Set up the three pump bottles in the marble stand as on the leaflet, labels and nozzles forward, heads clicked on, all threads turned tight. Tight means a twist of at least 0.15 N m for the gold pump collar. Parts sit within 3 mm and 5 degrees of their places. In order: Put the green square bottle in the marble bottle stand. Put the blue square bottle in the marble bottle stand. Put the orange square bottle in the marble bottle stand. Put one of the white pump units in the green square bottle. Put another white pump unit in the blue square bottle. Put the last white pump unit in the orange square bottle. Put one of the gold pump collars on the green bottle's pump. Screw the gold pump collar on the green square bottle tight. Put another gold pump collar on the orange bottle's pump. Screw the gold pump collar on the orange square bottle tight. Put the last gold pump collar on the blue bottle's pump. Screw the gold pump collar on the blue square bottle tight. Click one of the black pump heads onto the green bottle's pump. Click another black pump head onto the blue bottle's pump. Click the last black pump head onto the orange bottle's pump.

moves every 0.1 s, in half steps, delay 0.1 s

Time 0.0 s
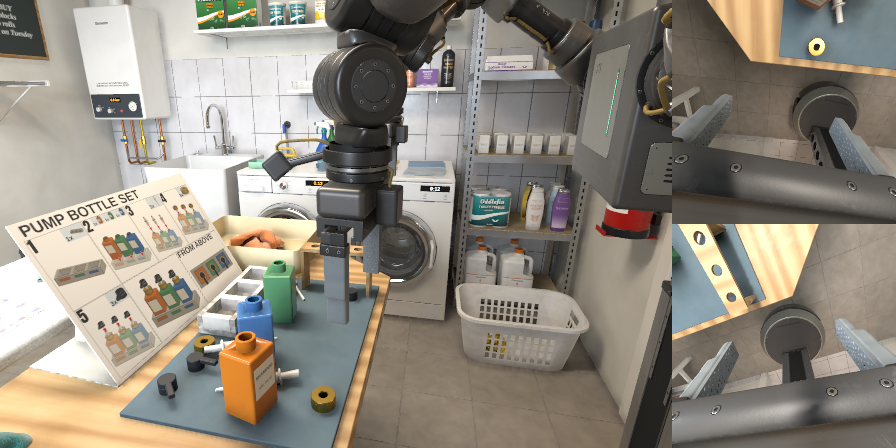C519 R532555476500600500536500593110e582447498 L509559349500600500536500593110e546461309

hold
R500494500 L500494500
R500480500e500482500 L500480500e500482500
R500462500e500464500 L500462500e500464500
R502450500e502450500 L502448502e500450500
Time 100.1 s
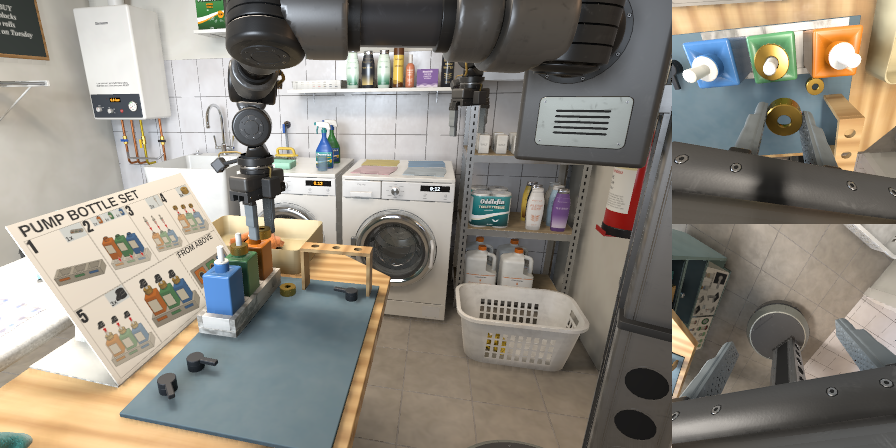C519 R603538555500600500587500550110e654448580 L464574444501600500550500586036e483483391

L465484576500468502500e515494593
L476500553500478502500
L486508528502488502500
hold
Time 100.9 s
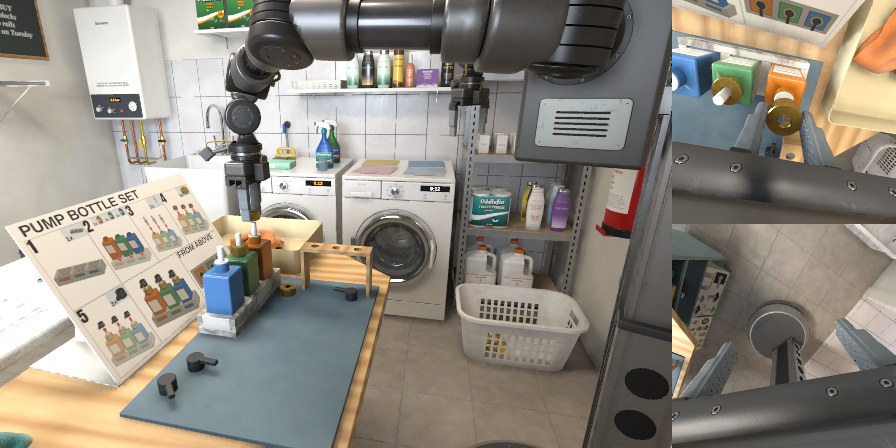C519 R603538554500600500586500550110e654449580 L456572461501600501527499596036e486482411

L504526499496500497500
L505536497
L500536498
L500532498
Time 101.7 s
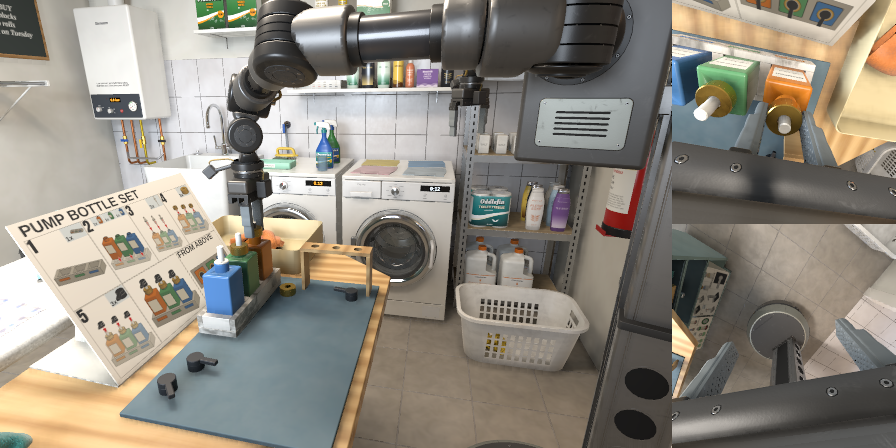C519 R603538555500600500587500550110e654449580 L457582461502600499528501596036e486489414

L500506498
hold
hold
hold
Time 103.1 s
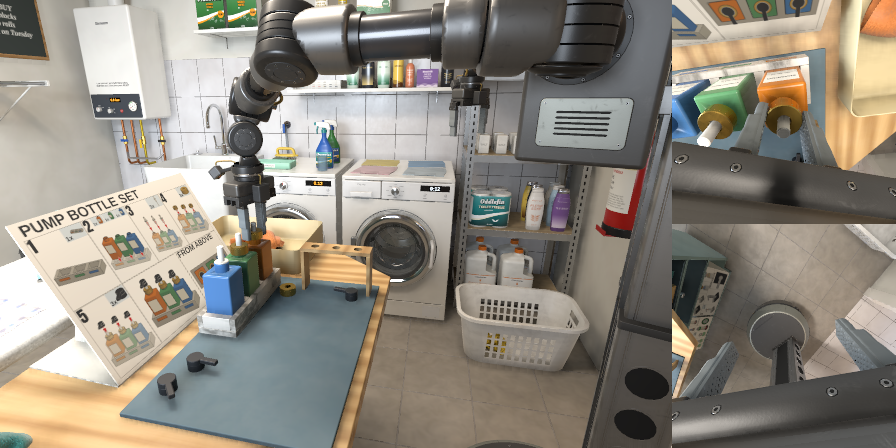C519 R603538555500600500587500550110e654449580 L457583460501600499565500576036e486489414

L502506500502630498500
L502506500502630498500e500492502
L502506500503630496500e498502502
L502506498503630496500e502510498
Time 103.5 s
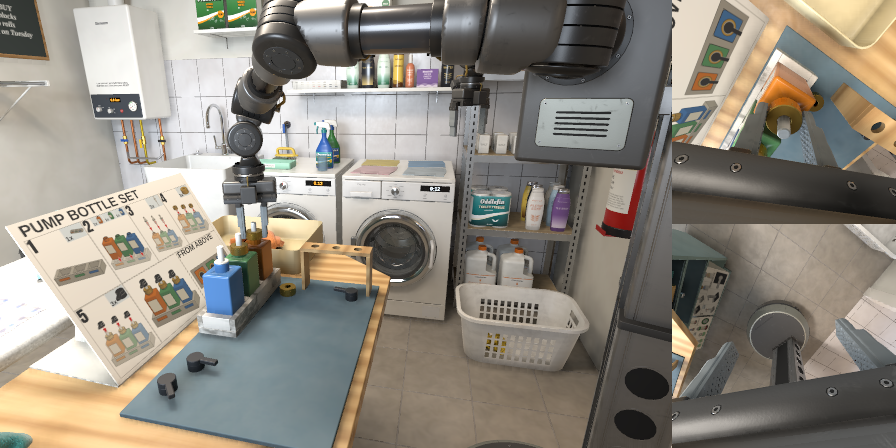C519 R603539555500600500587500550110e654449580 L457583461500600499600500499036e487485415

L502506498503630496500
L504506499503630496500e498502500
L504506499500630498500e500504502
L502506498500630498500e500506502
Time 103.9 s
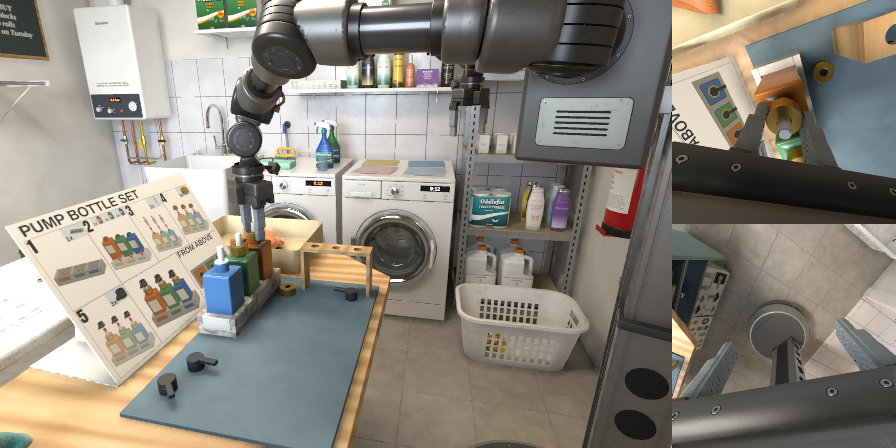C519 R603538555500600500587500550110e654448580 L457583461501600499563499422036e487485415

L502506498500630498500e500508502
L502506498501628496500e497506504
L502506498503628496500e500500502
L502506498502630498500e500504498
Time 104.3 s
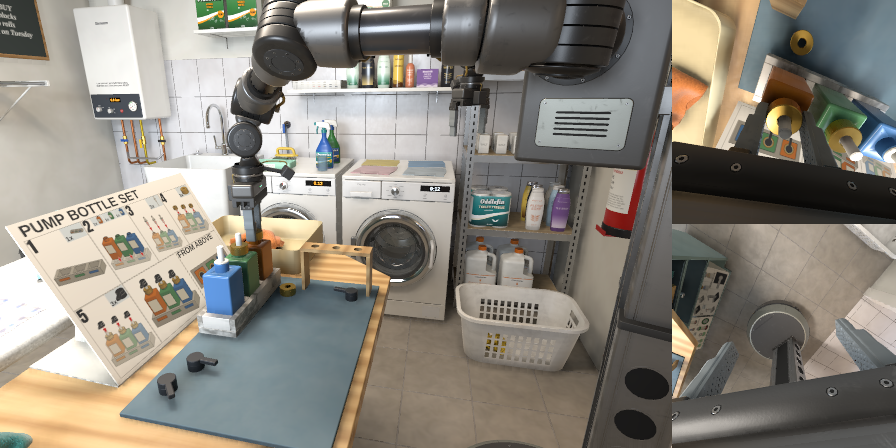C519 R603539555500600500587500550110e655449580 L457583461501600499480499402036e487486415

L504506499502630498500e498502498
L502506498502630498500e500504498
L502506498503628496500e498502500
L502506498503628496500e500502500
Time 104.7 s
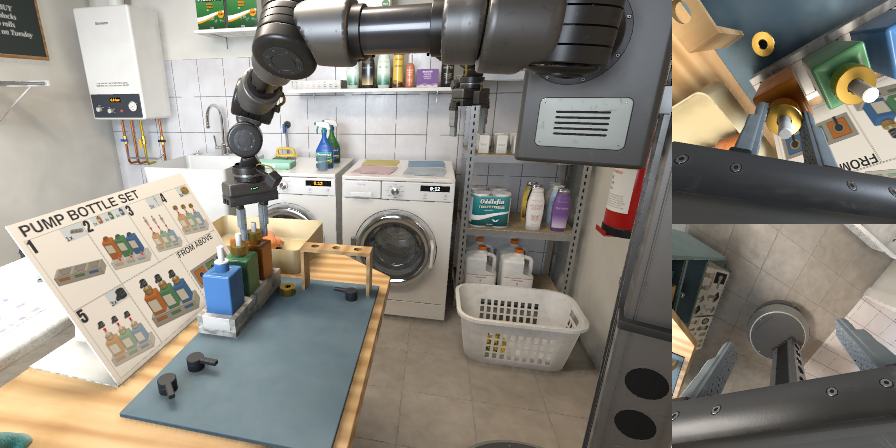C519 R603539555500600500587500550110e654449580 L457583461501600499412500453036e487485415

L504506499503628496500e498504498
L504506499503628496500e500508498
L504504499501628496500
L502504498501620496500
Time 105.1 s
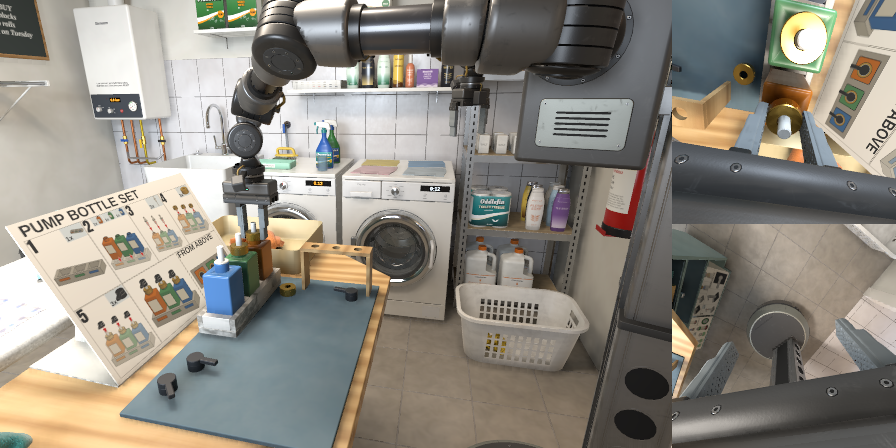C519 R603538555500600500586500550110e655449580 L457583461500600499407501537036e487485415

L502504498501606496510
L502504498501570496509
L502504498500532498500
hold
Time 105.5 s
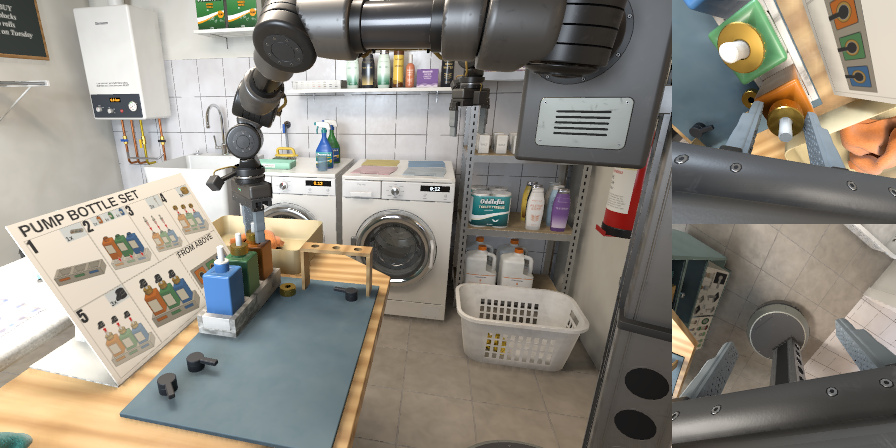C519 R603539555500600500587500550110e654448580 L457584460502600499445502584046e487482417

hold
L502500500498476500500
L502500500498444500500
L502500500498412500500
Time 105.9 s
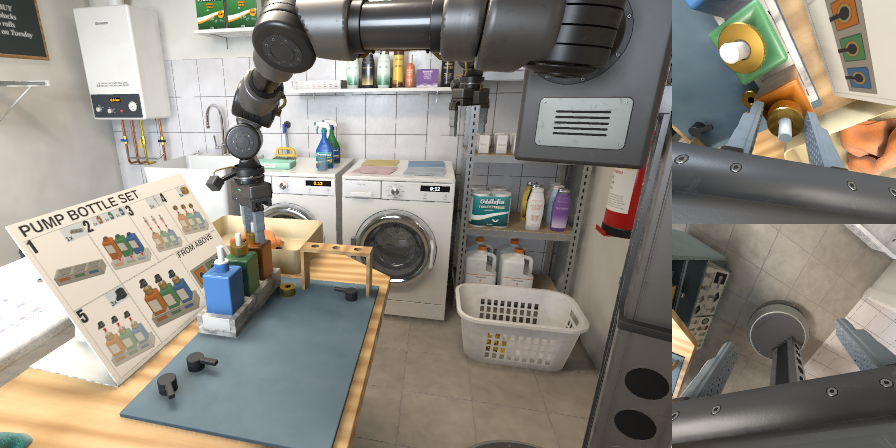C519 R603538555500600500587500550110e654448580 L457584460502600499438502579045e487483417

L498500500498392502500
L498500500498382502500
L500500498498380502500
L500500498498380502500
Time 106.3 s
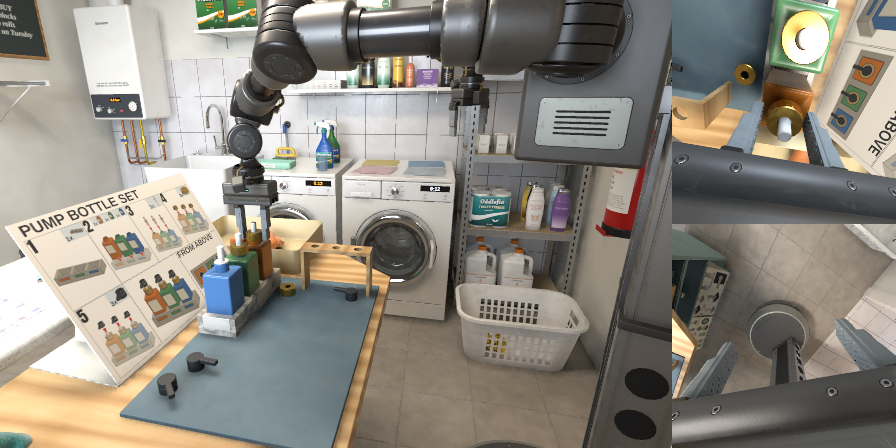C519 R603538555500600500587500550110e654448580 L457584461502600499401502517045e487487415

L502500500498378502500
L500500500498378502500
L500500500498378500500e501516496
L500500500498378500500e500504500
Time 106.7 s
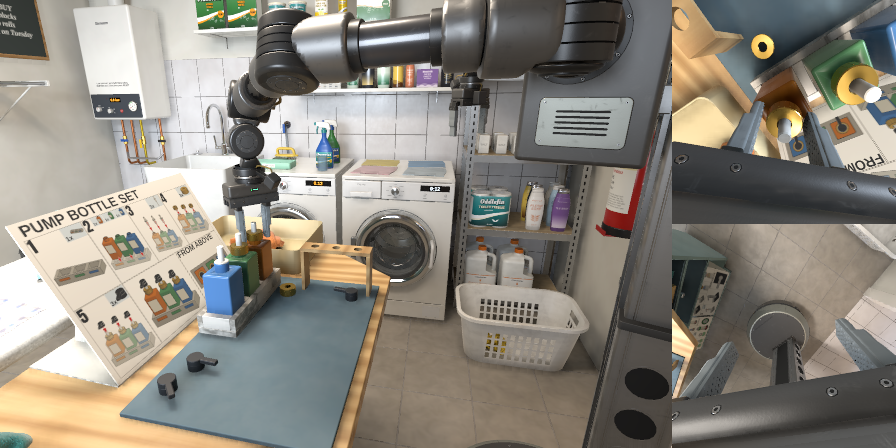C519 R603538555500600500587500550110e654448580 L457584461502600499422501438045e486492413

L500500500498380502500e500500500
L500500500498380502500e500500498
L500500500498378502500e500498500
L500500500498378502500e500502500
